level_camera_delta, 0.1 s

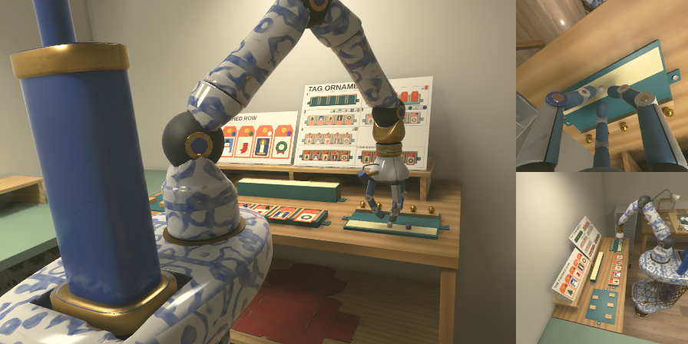R 295 354 886, 0 100 -1, -5 1 100, 21, tips 0 -19 147, 16 9 146, -16 9 147. Base. Camera 1248, -2 24 97, 100 9 0

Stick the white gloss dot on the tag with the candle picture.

R500517499500500500501t500501500i500501500m500501501 B500500500
